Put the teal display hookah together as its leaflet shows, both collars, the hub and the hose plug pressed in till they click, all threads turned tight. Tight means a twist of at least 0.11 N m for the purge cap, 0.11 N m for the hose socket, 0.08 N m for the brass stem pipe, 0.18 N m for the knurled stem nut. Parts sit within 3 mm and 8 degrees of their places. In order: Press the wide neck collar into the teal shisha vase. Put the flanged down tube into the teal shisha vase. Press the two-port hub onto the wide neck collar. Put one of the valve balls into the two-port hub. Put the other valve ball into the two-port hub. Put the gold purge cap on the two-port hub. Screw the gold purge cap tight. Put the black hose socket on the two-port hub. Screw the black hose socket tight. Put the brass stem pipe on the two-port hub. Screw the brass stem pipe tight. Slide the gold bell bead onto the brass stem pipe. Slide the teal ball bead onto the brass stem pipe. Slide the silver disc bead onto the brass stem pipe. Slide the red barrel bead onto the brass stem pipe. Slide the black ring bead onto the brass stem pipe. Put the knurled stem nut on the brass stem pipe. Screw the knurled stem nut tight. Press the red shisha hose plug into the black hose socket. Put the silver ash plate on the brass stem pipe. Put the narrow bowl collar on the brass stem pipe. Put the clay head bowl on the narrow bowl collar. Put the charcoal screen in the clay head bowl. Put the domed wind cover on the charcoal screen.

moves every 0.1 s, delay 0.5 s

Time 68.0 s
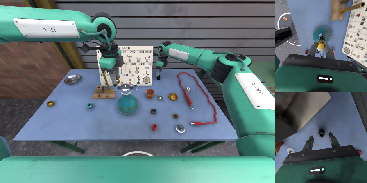C548 R543621411500600500551500586055e588553330 L468575339500600500523500597030e379513312 E500548

L500508499
L500508499
L500508499
L500507499
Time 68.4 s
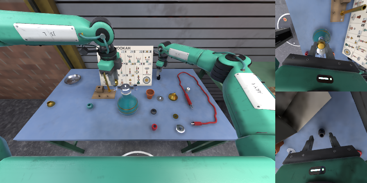C548 R543621411500600500551500586055e588553330 L465578340500600499523501597030e377515312 E500548

hold
hold
L500499499
hold
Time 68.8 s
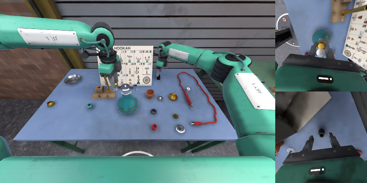C548 R543621411500600500551500586055e588553330 L465582340500600500523500597030e377517313 E500548

hold
hold
L500500499
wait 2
L500500499500504500500
L500500499500508500500
L500500499500513500500
L500500499500518500500
